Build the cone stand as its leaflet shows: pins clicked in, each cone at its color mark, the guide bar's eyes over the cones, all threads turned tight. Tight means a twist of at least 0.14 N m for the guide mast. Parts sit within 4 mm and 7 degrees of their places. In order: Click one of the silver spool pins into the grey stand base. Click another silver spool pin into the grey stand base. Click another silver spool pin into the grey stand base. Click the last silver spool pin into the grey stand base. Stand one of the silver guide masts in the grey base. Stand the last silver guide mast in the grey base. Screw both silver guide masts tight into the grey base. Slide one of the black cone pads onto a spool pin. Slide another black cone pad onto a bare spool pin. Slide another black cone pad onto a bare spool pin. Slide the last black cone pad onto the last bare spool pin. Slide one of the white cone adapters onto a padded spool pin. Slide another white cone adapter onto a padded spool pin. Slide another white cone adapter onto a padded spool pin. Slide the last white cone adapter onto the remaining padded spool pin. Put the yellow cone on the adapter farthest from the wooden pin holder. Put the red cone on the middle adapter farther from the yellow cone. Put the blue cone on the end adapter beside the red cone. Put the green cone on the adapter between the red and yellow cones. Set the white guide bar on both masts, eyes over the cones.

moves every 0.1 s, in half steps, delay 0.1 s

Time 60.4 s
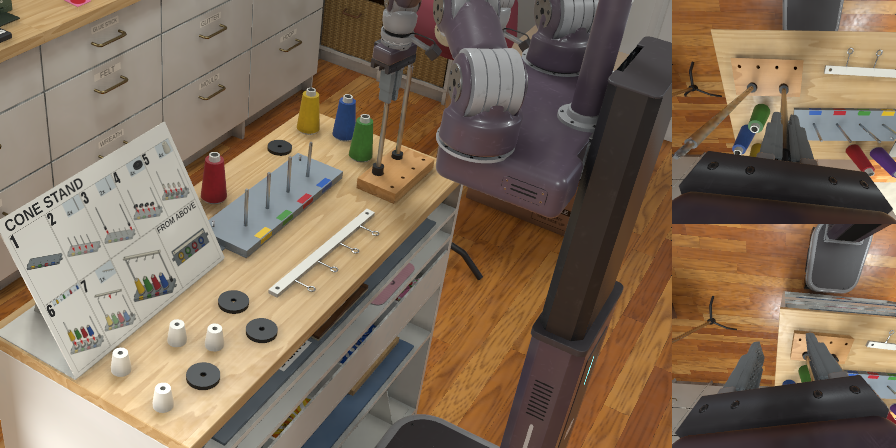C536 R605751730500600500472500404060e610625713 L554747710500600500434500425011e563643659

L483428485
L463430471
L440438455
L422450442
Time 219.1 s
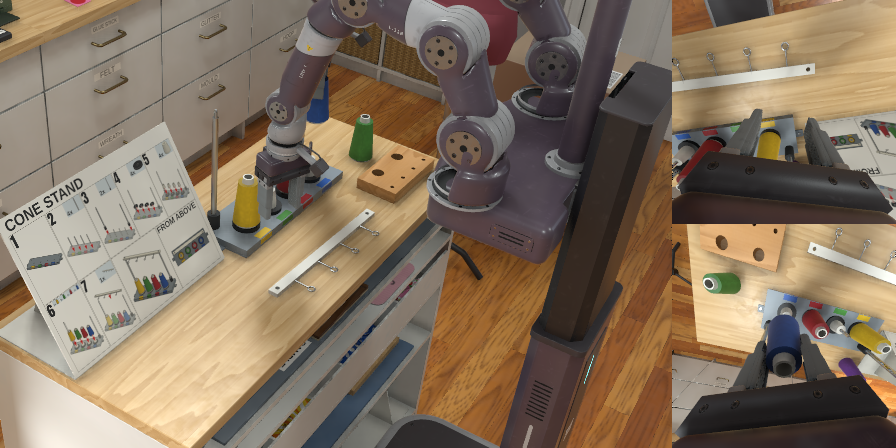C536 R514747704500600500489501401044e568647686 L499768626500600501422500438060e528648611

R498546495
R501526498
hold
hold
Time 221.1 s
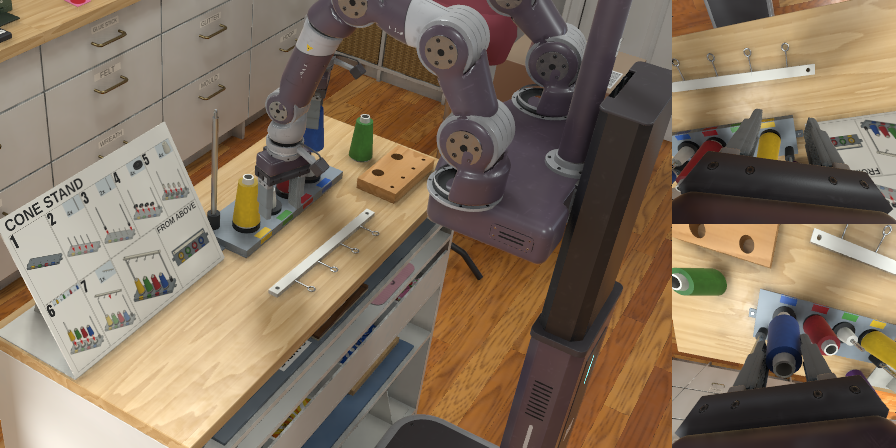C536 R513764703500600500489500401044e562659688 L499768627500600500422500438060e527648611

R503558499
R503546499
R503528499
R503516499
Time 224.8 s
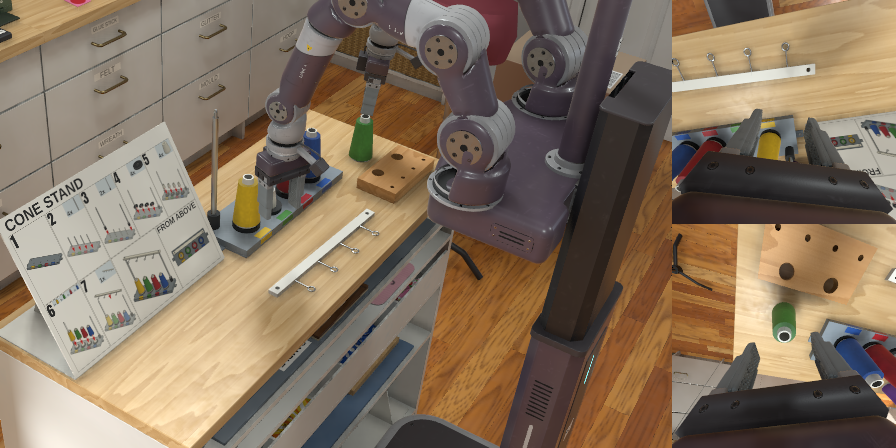C536 R545768737491600501489500401072e581654708 L499768627500600500422500438060e527648611

R497528496
R496550498
R498564499
R501564498
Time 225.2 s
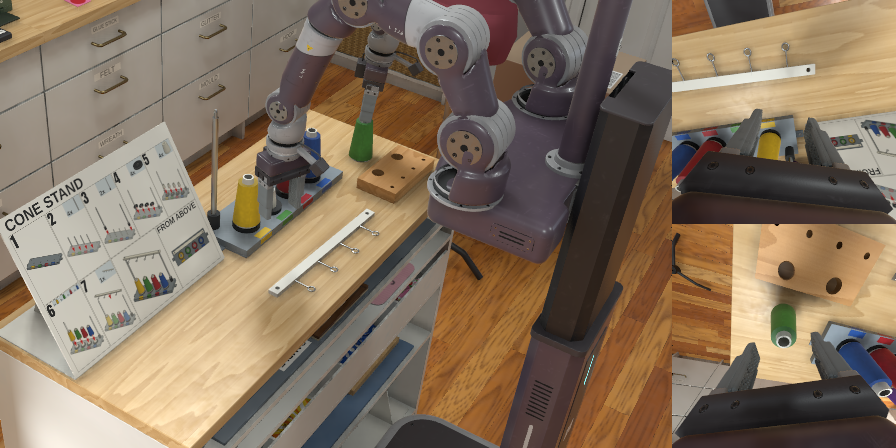C536 R544774737491600501489500401072e578659710 L499768627500600500422500438060e527648611

R501552498
R501534498
R501518498
R503508499
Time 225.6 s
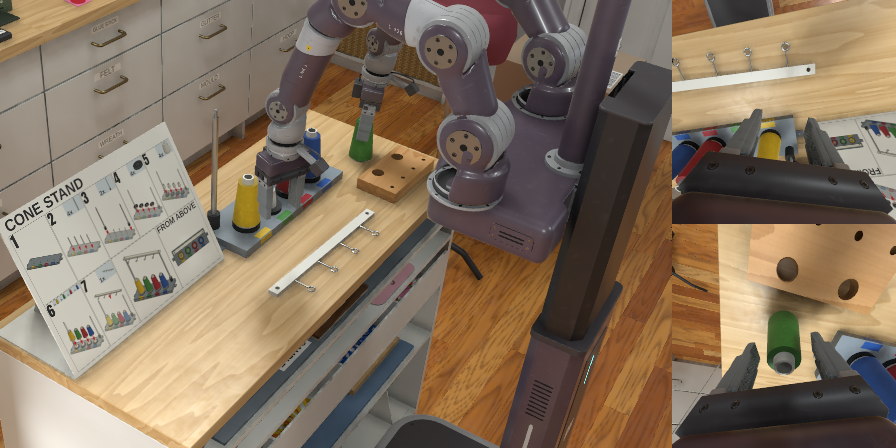C536 R544786737491600501489500401072e576668712 L499768627500600500422500438060e527648611

hold
hold
R501498498500500500468
hold
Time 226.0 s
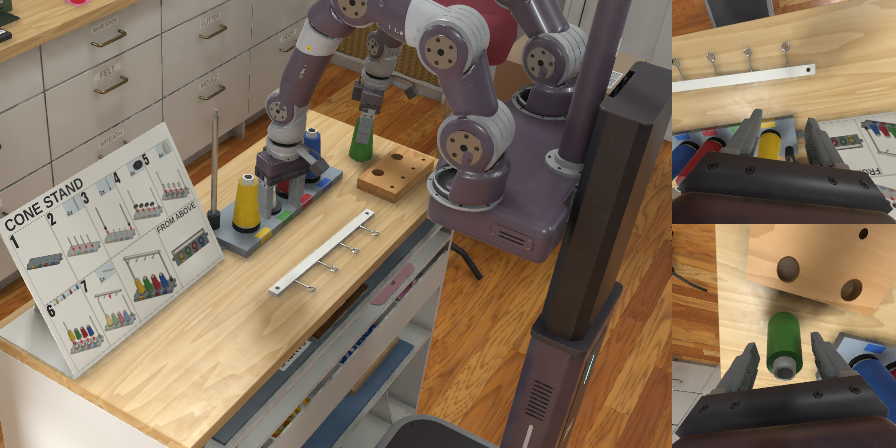C536 R544787737491600501489500401072e575669713 L499768627500600500422500438060e527648611

hold
hold
hold
R501498498500500500494
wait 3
R503482499
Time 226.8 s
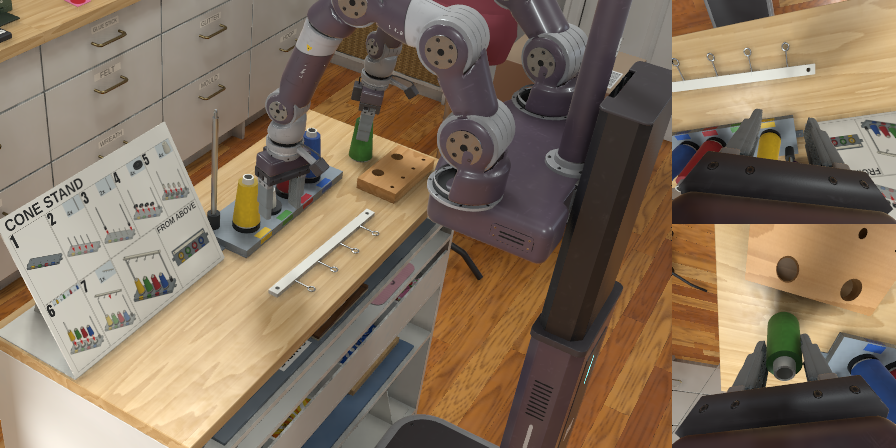C536 R544787736491600501489500401045e575669713 L499768627500600500422500438060e527648611

R501464498
R498442495
R495426487500498500500
R485414475
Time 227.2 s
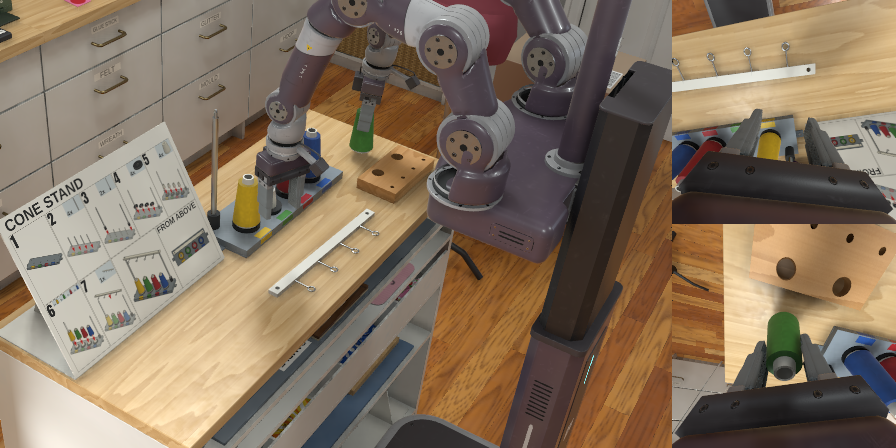C536 R544779736491600501489500401045e577664711 L499768627500600500422500438060e527648611

R474408463
R463410449498498499500
R456418439498496499500
R448428433
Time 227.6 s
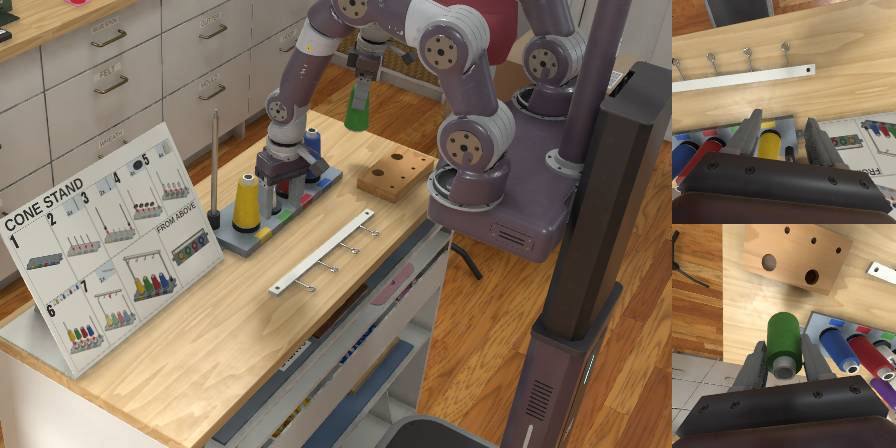C536 R538761728491600501490500400045e579650703 L499768627500600500422500437060e527648611

R445436426500496500500
R442444423
R441452420497496501500
R438458417497496501500
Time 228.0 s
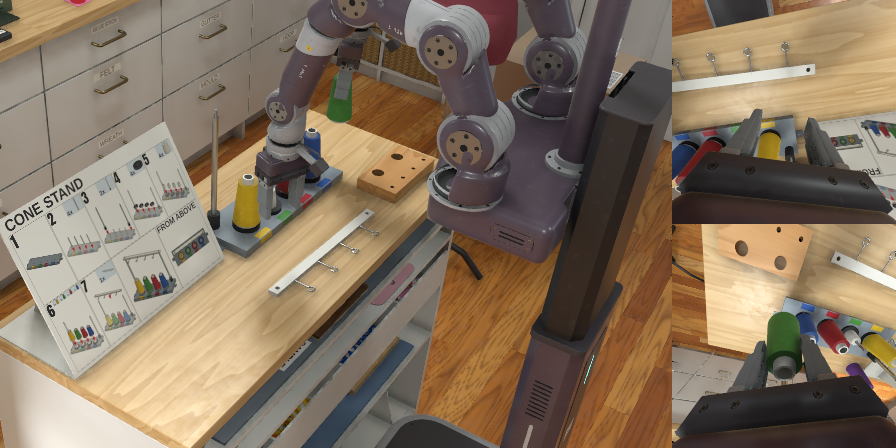C536 R526748713492600501492501400045e577643691 L499768627500600500422500438060e527648611

R437466414
R434476412499496502500
R434488412
R434498412
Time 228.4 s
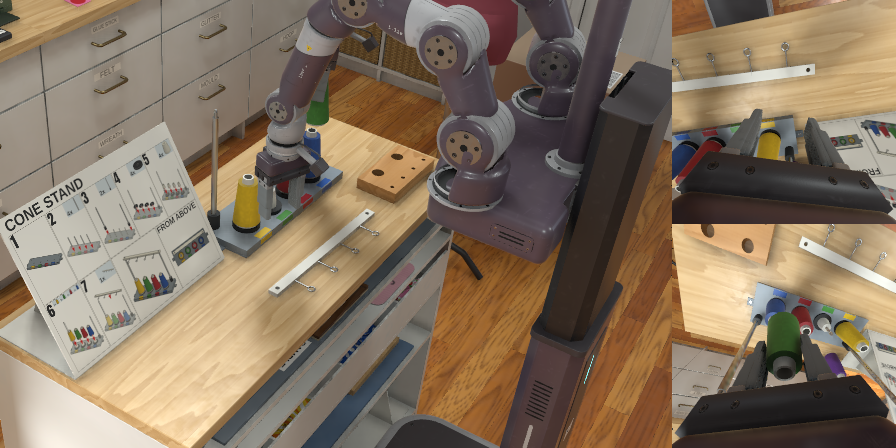C536 R512742695491600501495500400045e572642682 L499768627500600500422500438060e527648611

R434506412500496500500
R436518416
R439530419
R452544434498498504500
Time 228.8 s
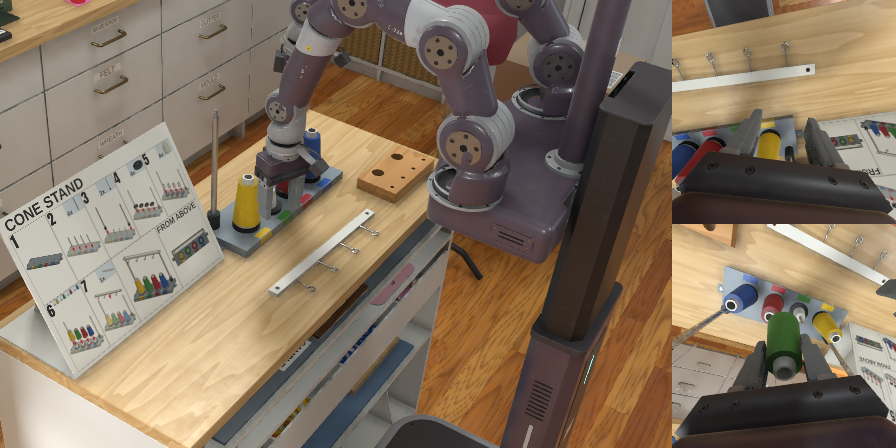C536 R499745678492600501497501400045e563649673 L499768627500600500422500438060e527648611

R468550456
R485544477
R495532488
R501516498
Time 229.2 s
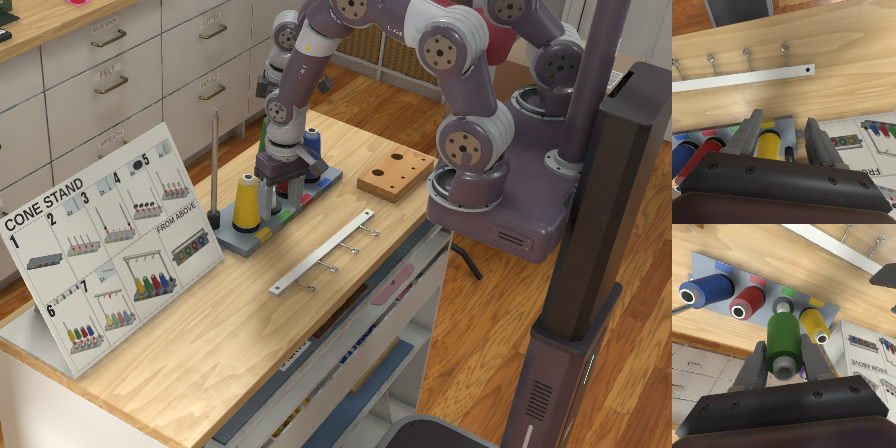C536 R492754669491600500498500400045e557659668 L499768627500600500422500438060e527648611

hold
hold
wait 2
R504510500
R504526500
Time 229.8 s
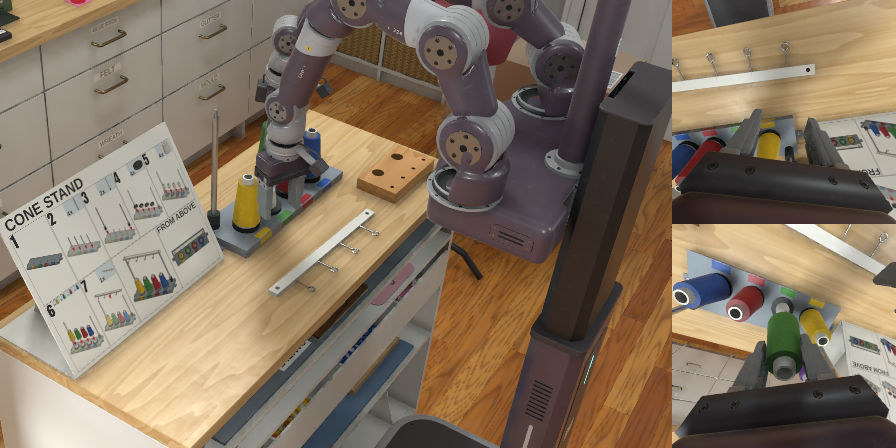C536 R492756669491600500498500400045e556660668 L499768627500600500422500438060e527648611

R504546500
R504558502
R504570502
R502570501
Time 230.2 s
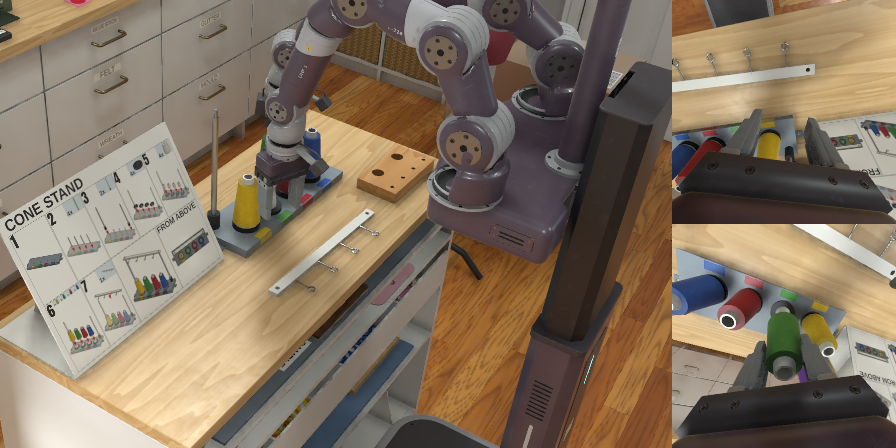C536 R493765669491600500498500400045e554666668 L499768627500600500422500438060e527648611

R504562500
R503544499
R503528499
R503516499
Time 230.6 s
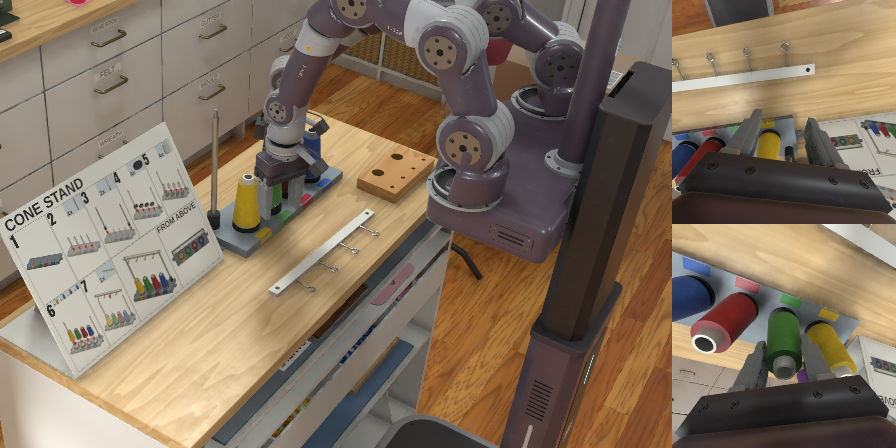C536 R493778669491600500498500400044e551675668 L499768627500600500422500438060e527648611

hold
hold
hold
R504504502498500499512
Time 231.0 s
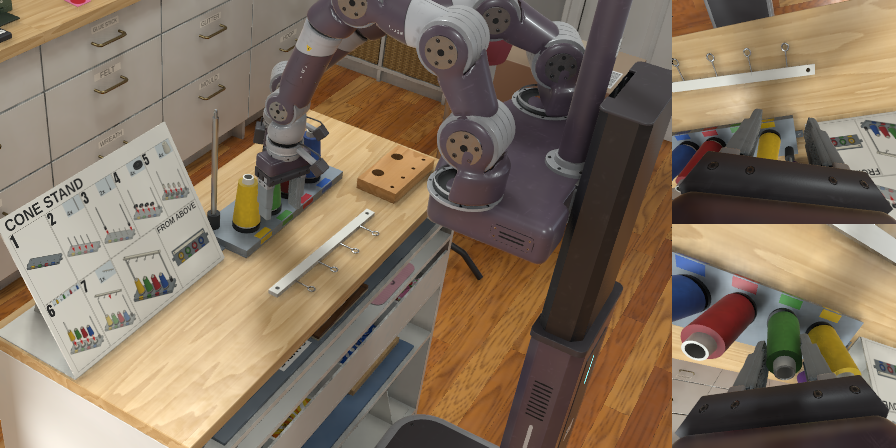C536 R492780669490600501498500400044e551677668 L499768627500600500422500438060e527648611

hold
hold
hold
R504494500
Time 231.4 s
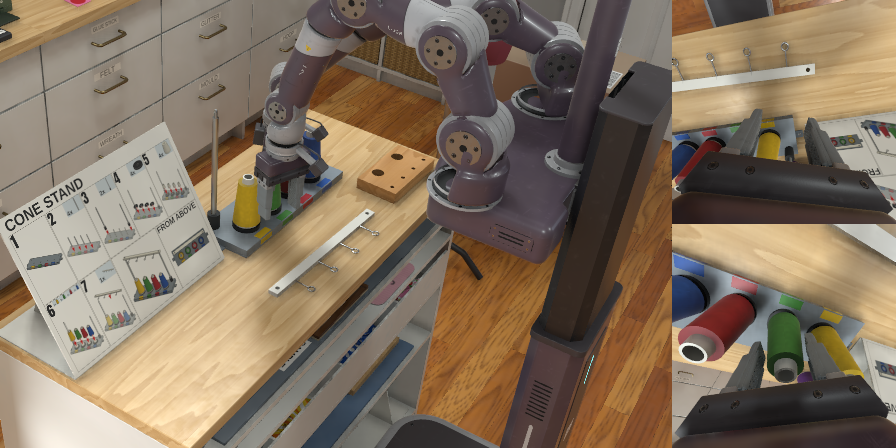C536 R492781669491600500498500400056e551678668 L499768627500600500422500438060e527648611

R504484500
R504472500
R504456500
R502444501
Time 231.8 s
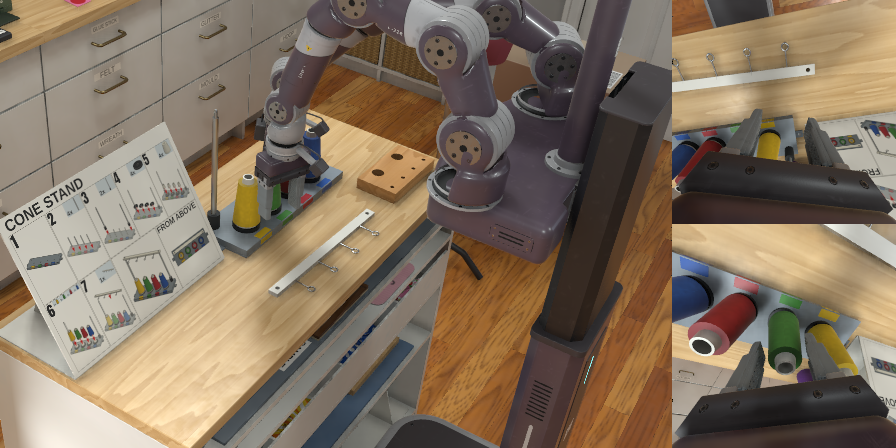C536 R493777669491600500498500400056e551675668 L499768627500600500422500438060e527648611

R502442501
R503450499
R504478500
R502504501
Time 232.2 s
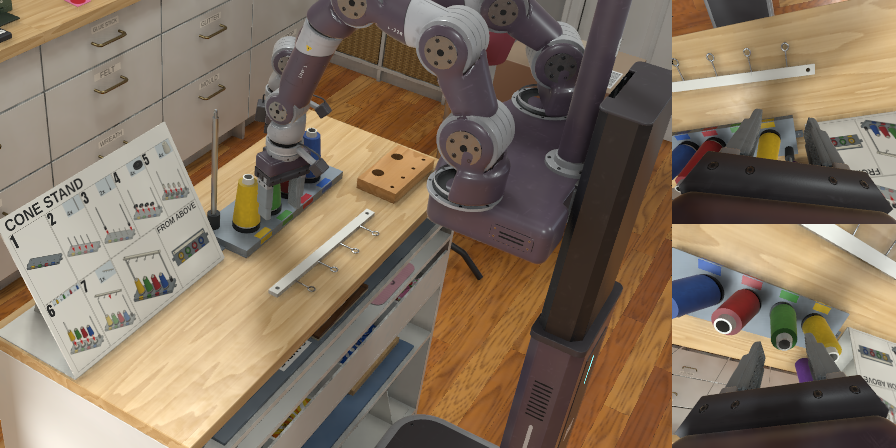C536 R493766669490600500498500400056e554667668 L499768627500600500422500438060e527648611

R502512501
hold
hold
hold
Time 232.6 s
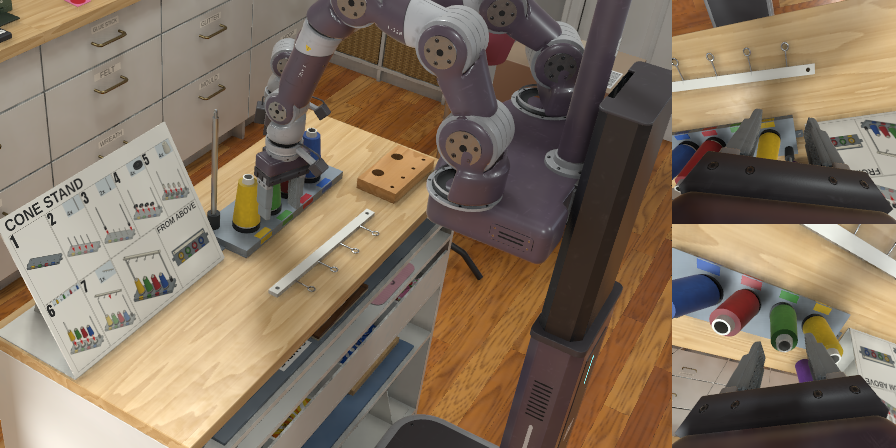C536 R492768669491600500498500400056e553668668 L499768627500600500422500438060e527648611

R504496500 L504496500
R504490502e500502500 L503490499e494490504
R502476501e500482500 L502476501e495476502
R502458501e497462501 L502460501e496462503
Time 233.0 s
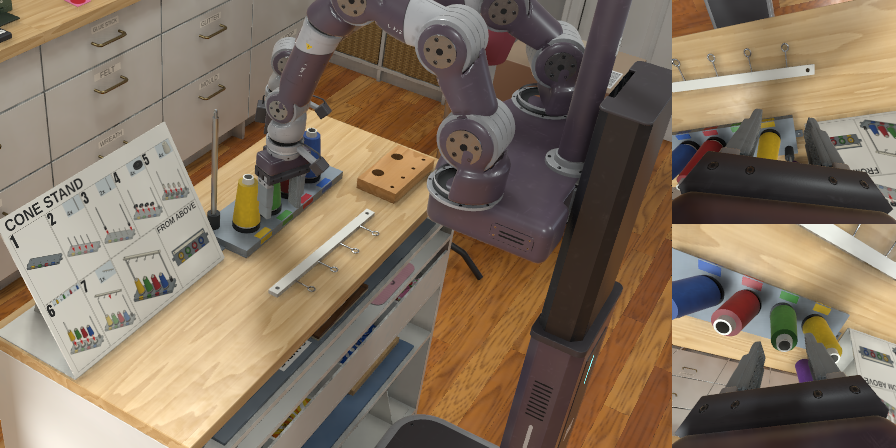C536 R493767669491600500498500400056e554668668 L499767627500600500422500438060e527647612

R503446499e496448500 L502448501e497450501
R504440500e500446500 L504440500e500444500
R504438500e502446501 L503436499e504442497
R504444502e500452500 L502444501e503448499
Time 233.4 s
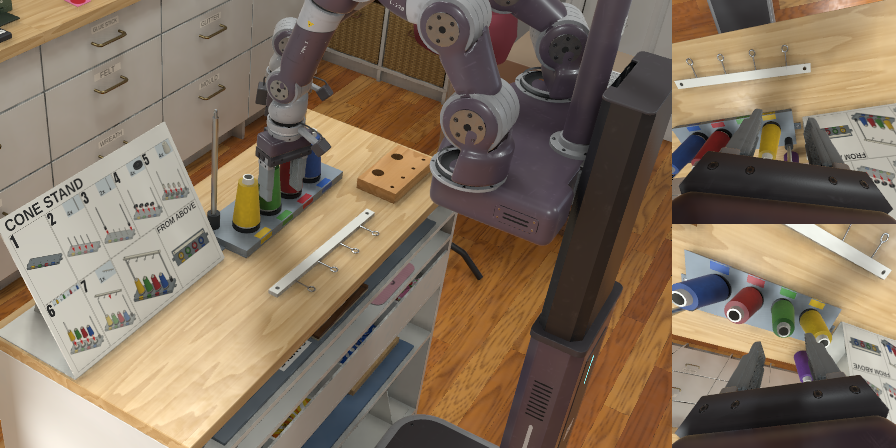C536 R493756669491600500498500400056e554657668 L499755627500600500422500438060e527637612

R502454501e497458501 L504454502e499458502
R502456501e497460501 L502456501e497458501
R502462501e496464500 L502462501e495462502
R503476499e496476500 L504476500e494476504
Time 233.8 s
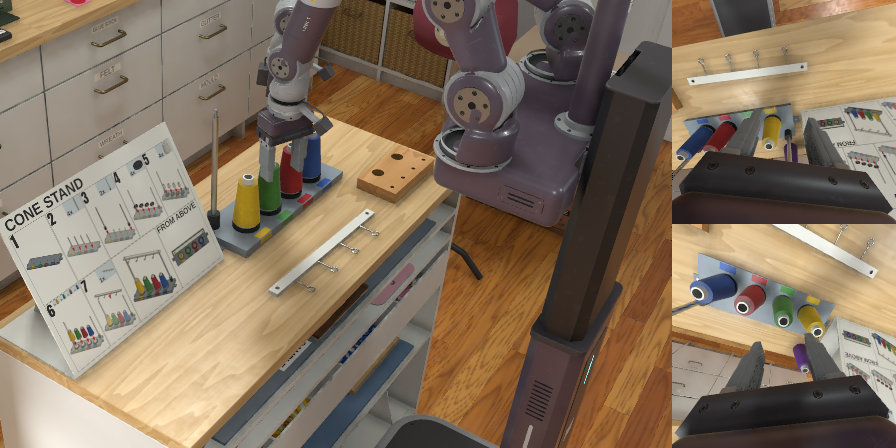C536 R492746669491600500498500400056e554647668 L499745627500600500422500438060e528627611

L504490500
hold
hold
hold
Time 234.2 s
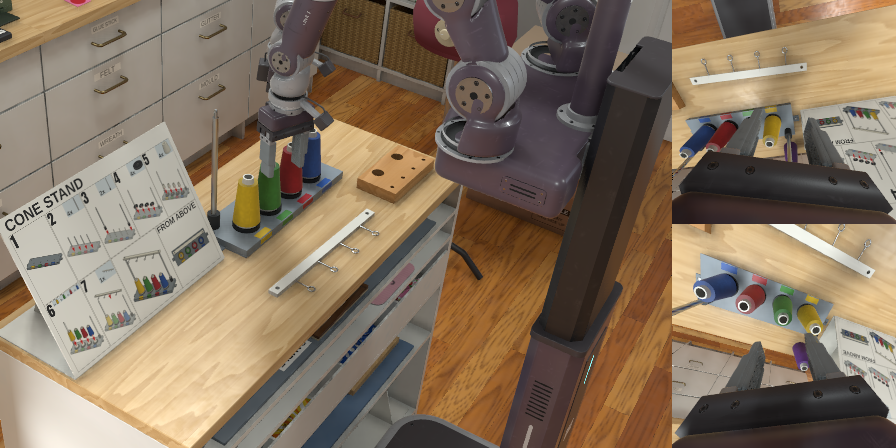C536 R492744669491600500498500400056e553644668 L499744627500600500422500438060e527624612

hold
R512498512 L506512496500504500500
R523500527 L510530494500512500500
R534502543 L514544494500528500500
R545504558501500498500 L515554492499546502496
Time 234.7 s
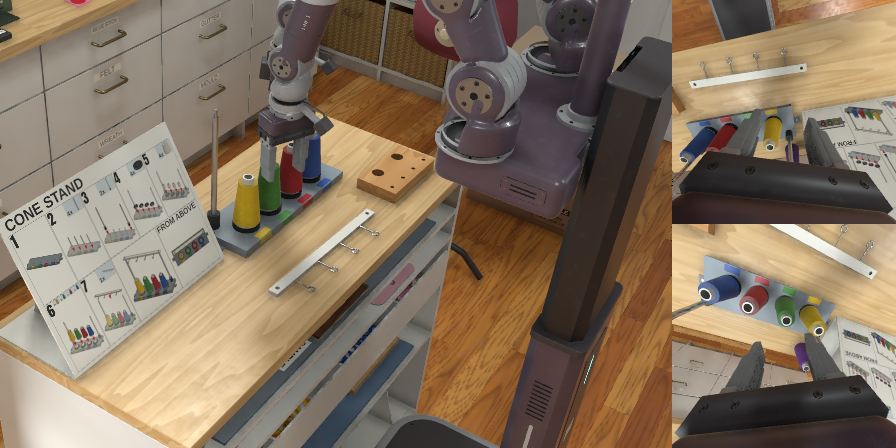C536 R494744672491600500498500400056e554643670 L500747626500600500420500441060e526626612

R558504573 L519564489499562502500
R565506581502500496500 L522570486500570500495
R570506585500500496500 L522572486502572501500
R570506585500500496503 L520572485502574501500
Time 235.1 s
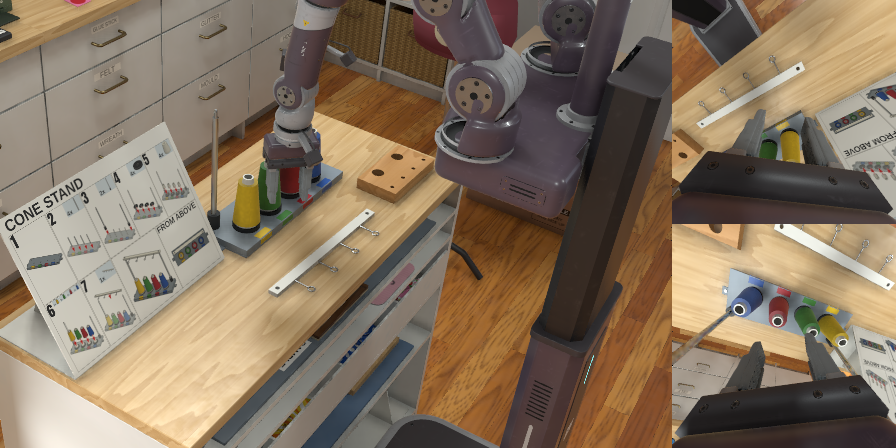C536 R505745686492600500498500400056e558638678 L503761624501600500402500478051e521636614

R570506585500500496500 L520572485499576502500
R568508584503500495500e512494530 L520570485499572502500e490566502
R569508587503500495500 L520566485499564502500
R569506587500500496500 L517556488502552501500e485554504
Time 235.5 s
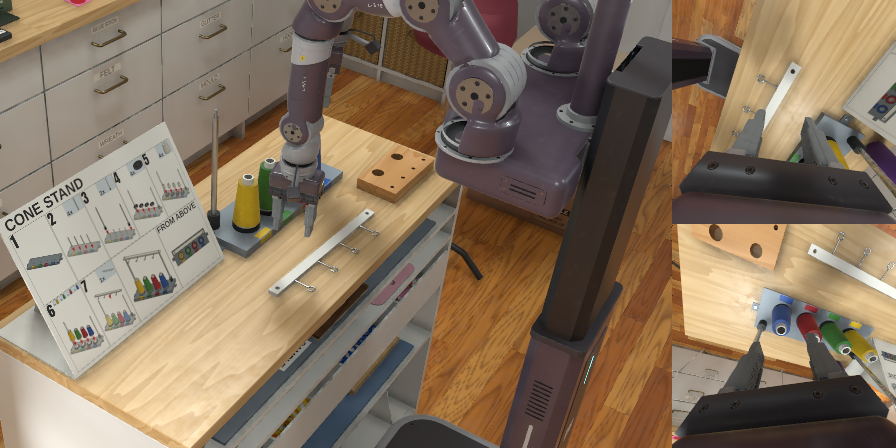C536 R519747704495600500498500400059e564635689 L507776621500600500405501531051e517650615

R570506585500500496500 L513544491502534501500e482542505
R570508585 L510532494502516501500e489532504
R568508584503500495500 L506516496
R564504583503500495500 L503502499
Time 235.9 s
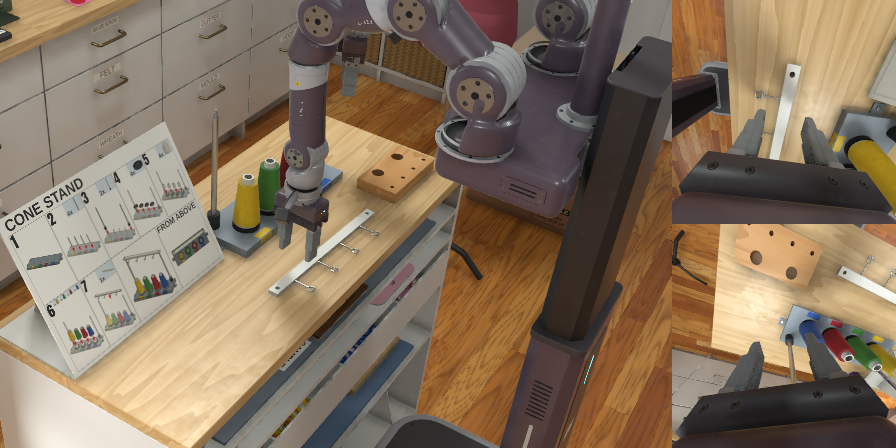C536 R533749722497600500498499400059e570635701 L510787618501600500417500555051e514660615

R560504574
R551504560
R534502543501500498500
R522502528
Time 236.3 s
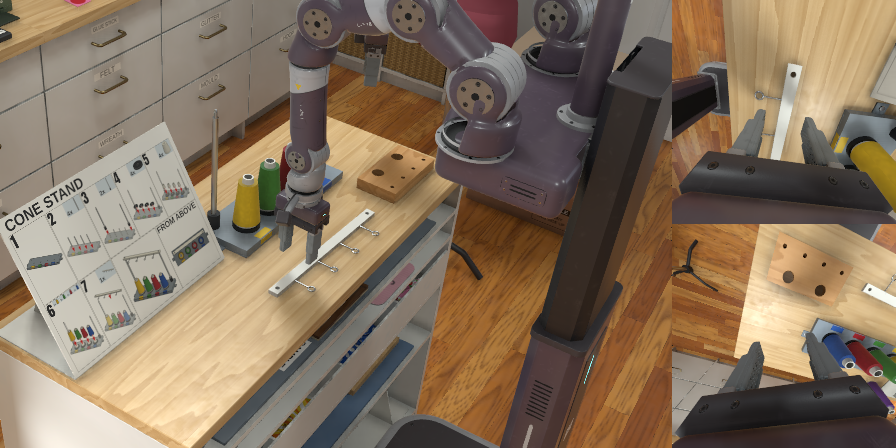C536 R545750737499600500498500400059e576636710 L510787619500600501417500555051e514660615

R512500512
hold
hold
hold
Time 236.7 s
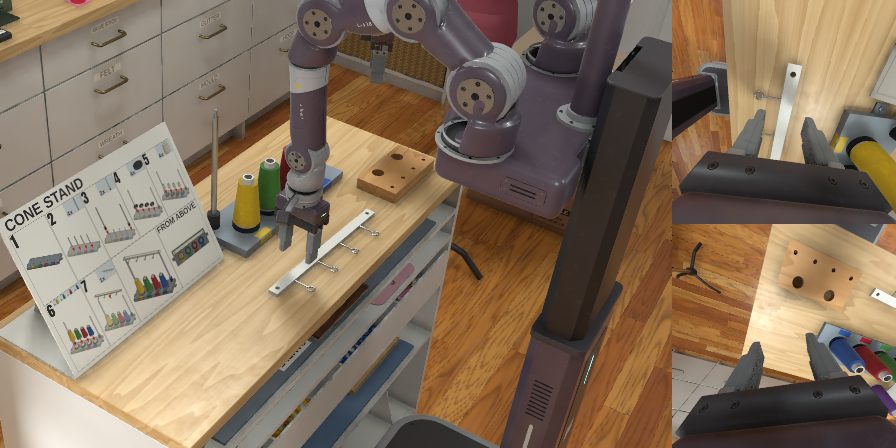C536 R548751741500600500498500400059e578637713 L510787619500600501417500555051e514660615

hold
hold
R501498498
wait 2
R501498498 L503510504
L503522508
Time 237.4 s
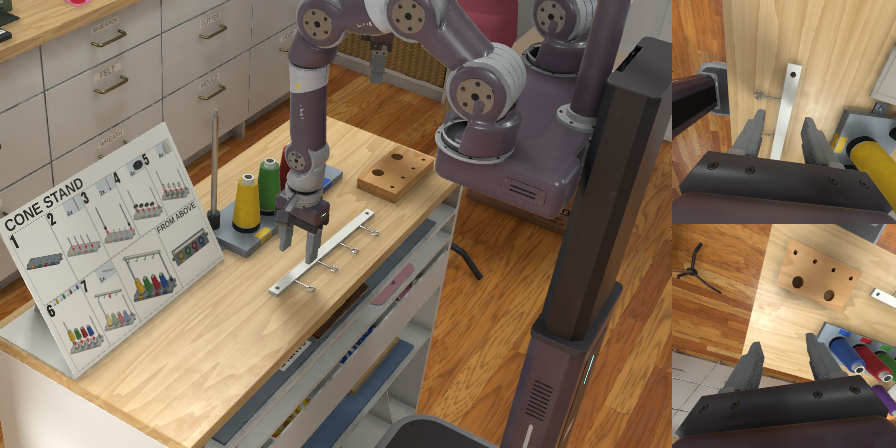C536 R547751741500600500498500400059e578637713 L510787619500600501417500555051e514660615

L504538511497500501500
Re498502504 L504550511e498552517
Re496500503 L504548506e493550514
R501498498 L502542501
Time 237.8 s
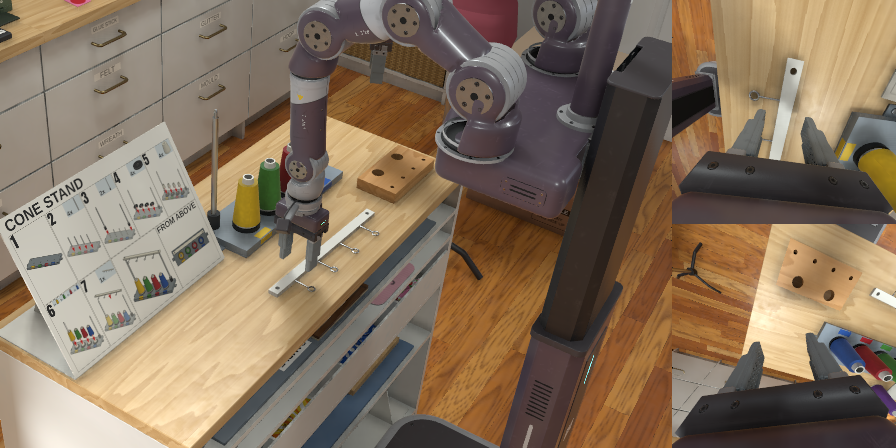C536 R547751741500600500498500400059e578637713 L510795621500600500417501555051e515668618

L501528498
L502514496
L501504498
hold
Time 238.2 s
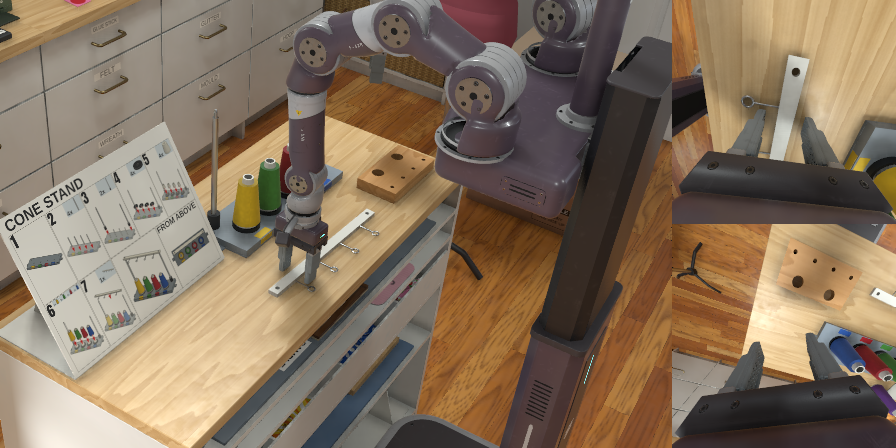C536 R547751741500600500498500400059e577636713 L510802621500600499417500555051e514675619

hold
L501500498500500500460
L501500498500500500460
L501498498500500500460
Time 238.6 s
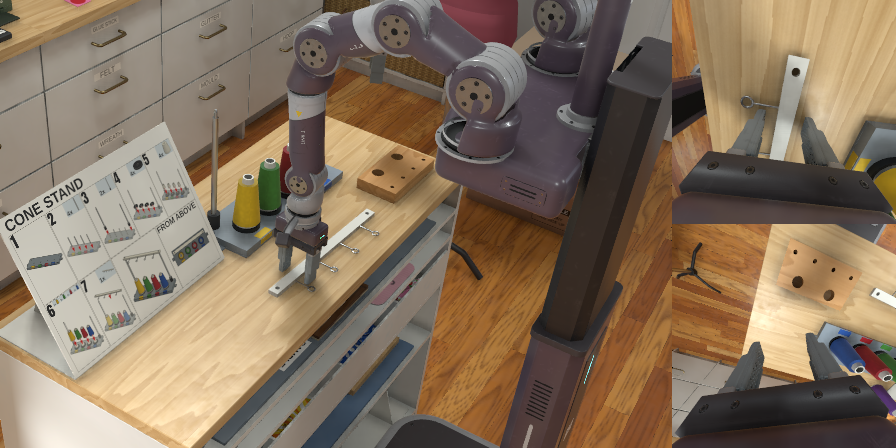C536 R547751741500600500498500400059e577636713 L510802621500600499417500555050e514675619

L503498499500500500479
hold
hold
hold
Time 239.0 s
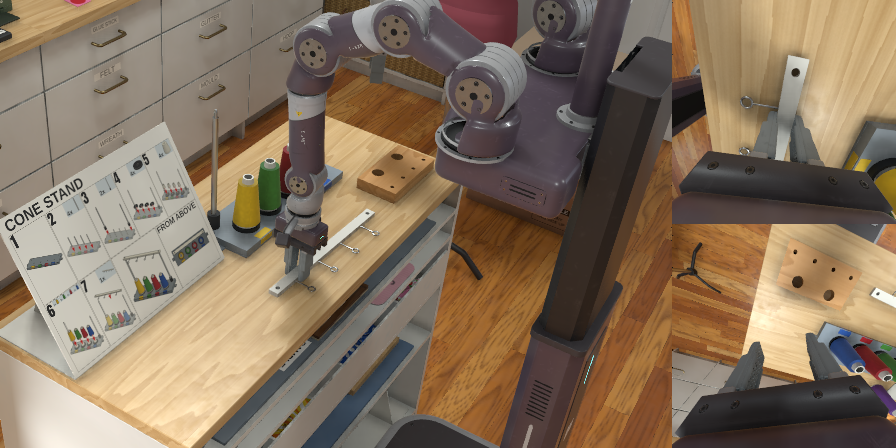C536 R547751741500600500498500400059e577636713 L510802621500600499417500555021e514675619

L501482498
L500466500
L494446508
L485432517
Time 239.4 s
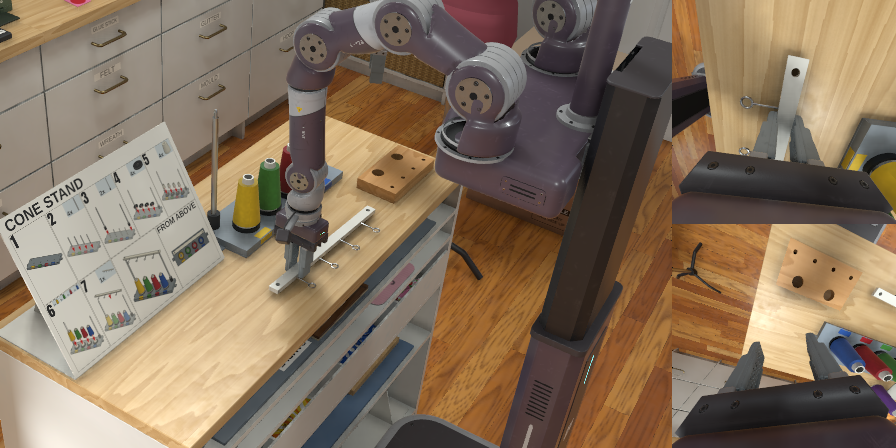C536 R547751741500600500498500400059e577636713 L510799621500600499417500555021e514672619

Re500502500 L478428527e495434515
L474430530
L472436531
L476448526500498500500
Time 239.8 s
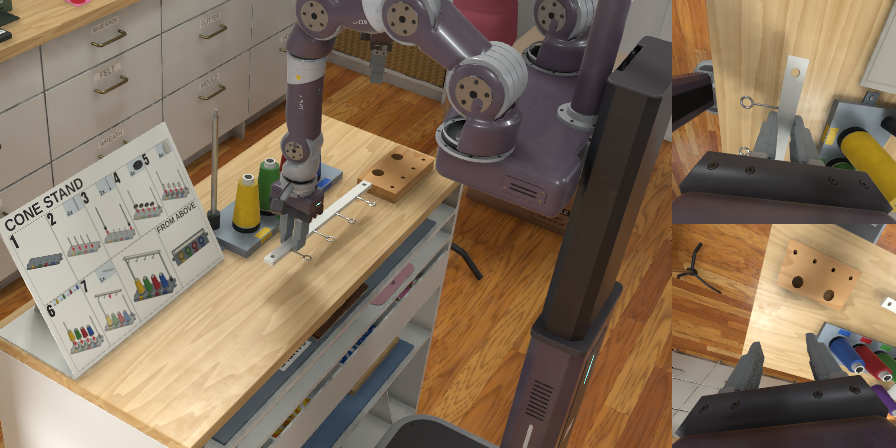C536 R547751741500600500498500400059e578636713 L506785626500600500417500555021e513658622

L483458521
L487462518
L485462517
L480454523
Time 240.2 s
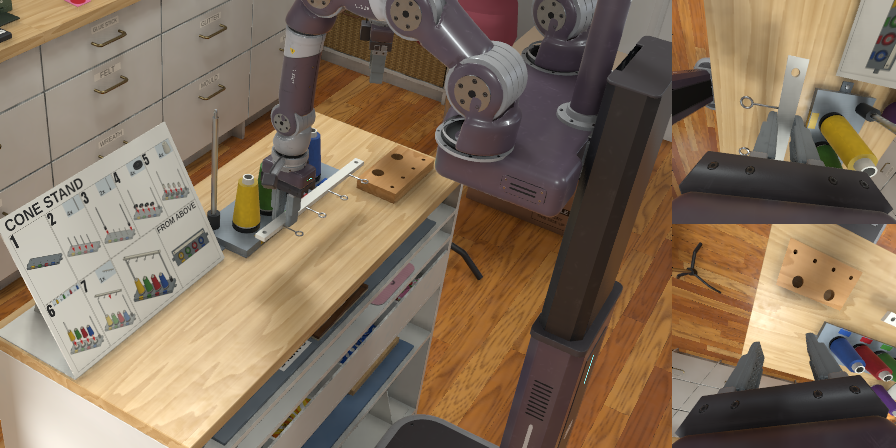C536 R547751741500600500498500400059e578636713 L502775631500600500416500555021e515650623

L472436535500498500500
L463418544
L461410548
L459410547500498500500
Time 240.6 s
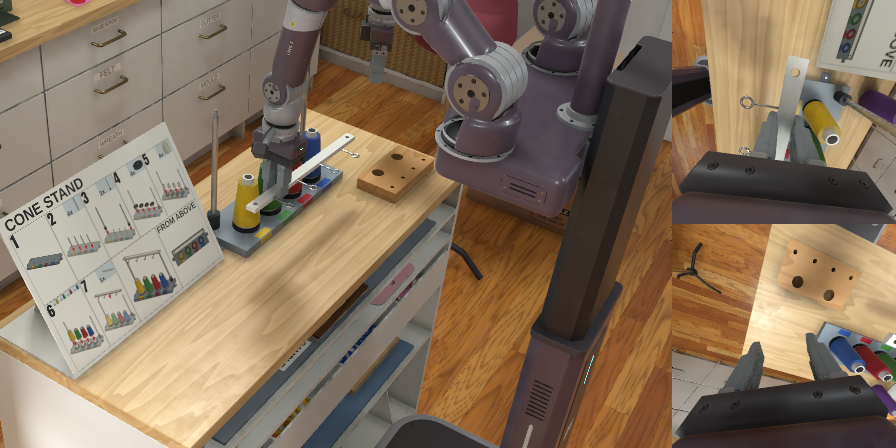C536 R547751741500600500498500400059e578637713 L496763638500600499416500554021e518640624

L459412547
L459412547501498498500
L458410549
L462416546502498501500
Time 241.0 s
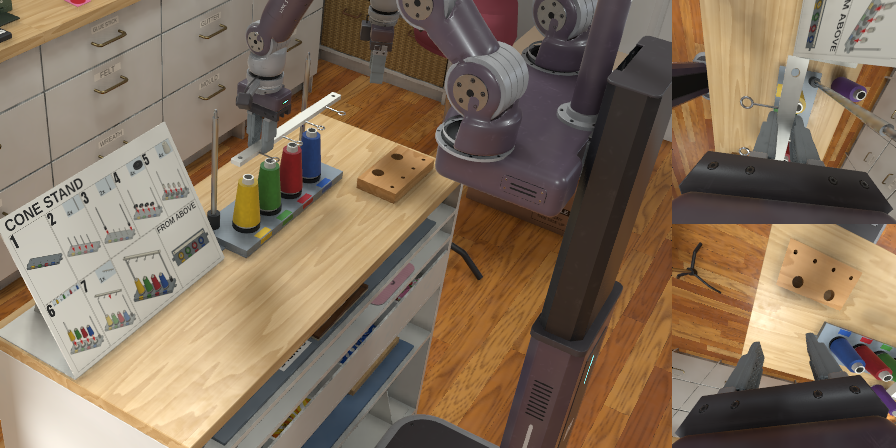C536 R547751741500600500498500400059e578636713 L487744649500600499415500553021e522631624

L468426538
L474440530500498500500
L481458520
L488474512
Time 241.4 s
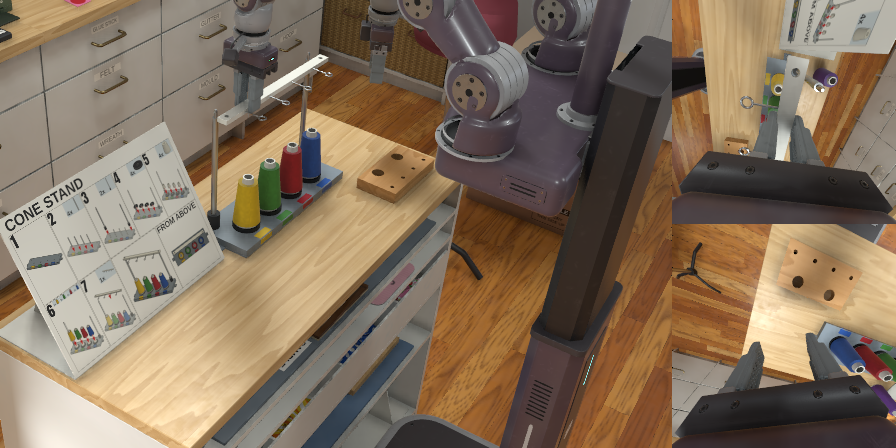C536 R547751741500600500498500400059e578636713 L480728658500600499415500552021e523627625

hold
hold
hold
hold
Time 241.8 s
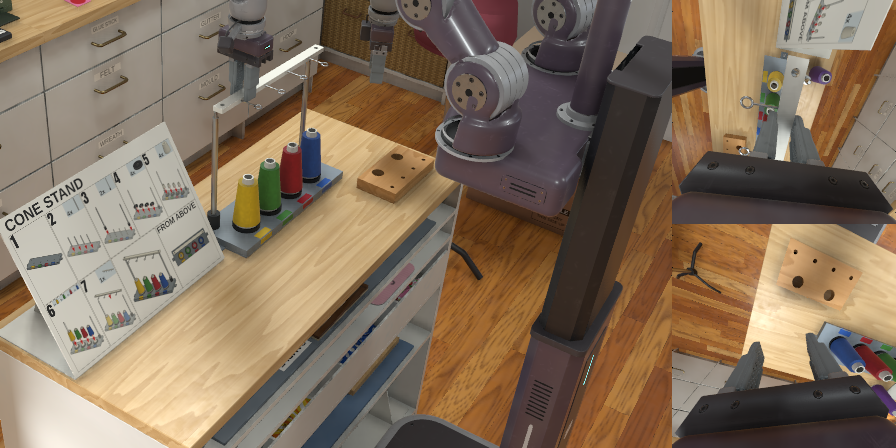C536 R547751741500600500498500400059e578636713 L478725660500600499415500552021e523627625

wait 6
L502498496
hold
hold
hold
hold
hold
L497496505
L491498514
L489500517
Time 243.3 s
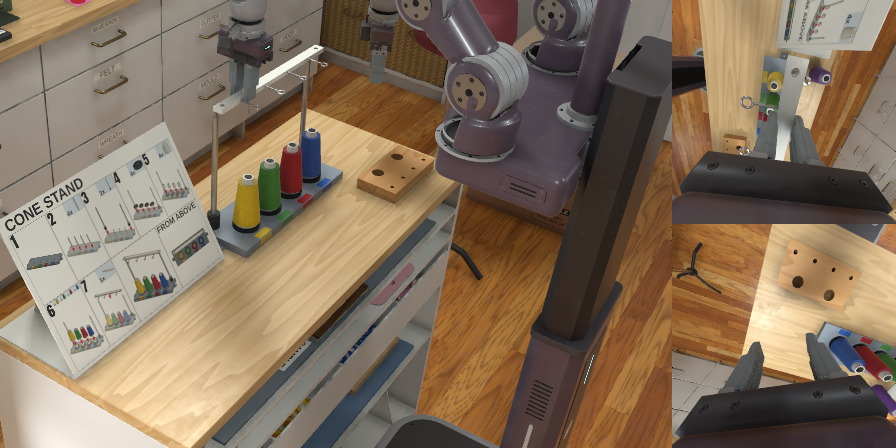C536 R547751741500600500498500400059e578636713 L478725660500600499415500552021e523628625

L488500516503500499500
L491504514
L494508508
L498510504
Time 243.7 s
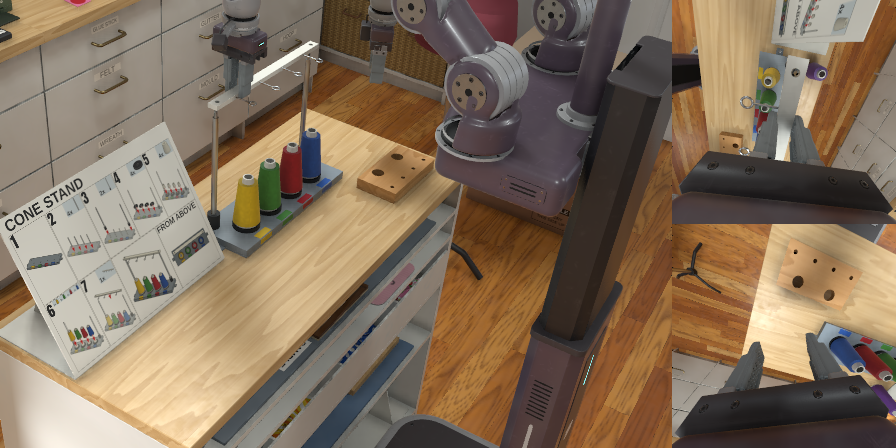C536 R547751741500600500498500400059e578636713 L475726664501600500415501552021e521632627

L500512500
L503516499
L504518497
L502516496
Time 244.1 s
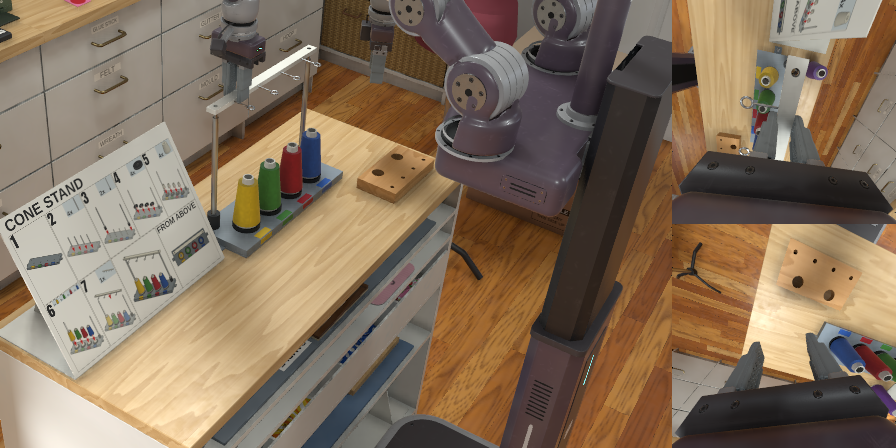C536 R547751741500600500498500400059e578636713 L474729665500600500415500552021e521634628

L502512496
L501506498
hold
hold
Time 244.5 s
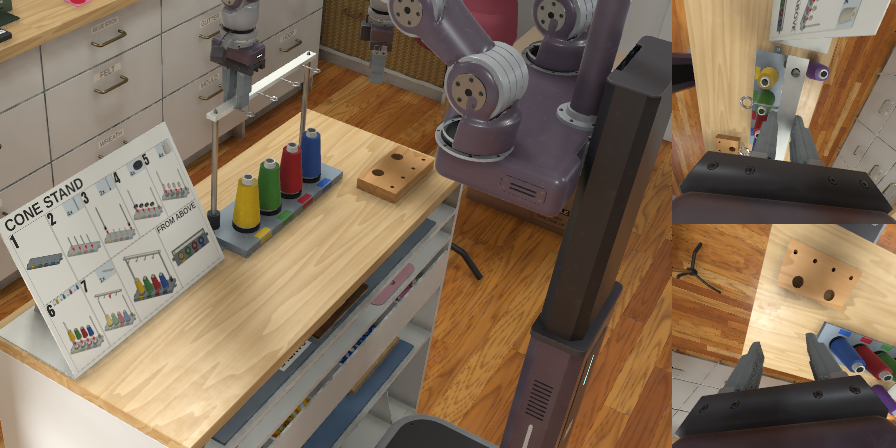C536 R547751741500600500498500400059e578636713 L474732664500600500415500552021e520636629

hold
hold
L504498497500500500519
hold
hold
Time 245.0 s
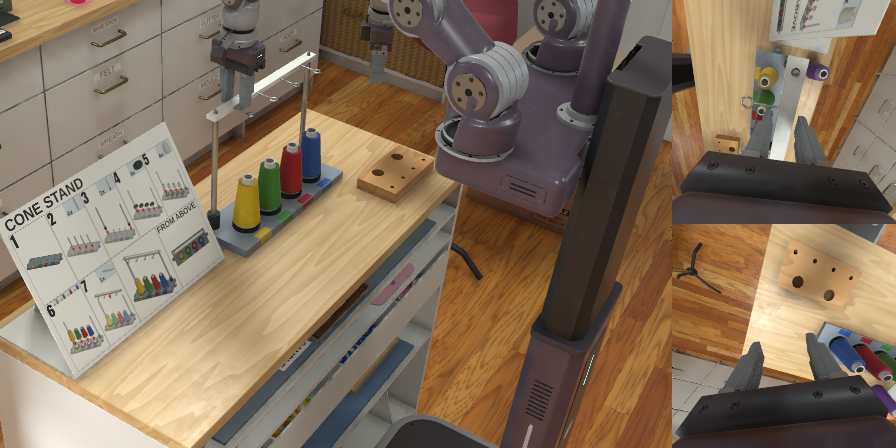C536 R547751741500600500498500400059e578636713 L475732664500600500415500552041e520636629

hold
L501496498
L501484498
L502470496
L505460494
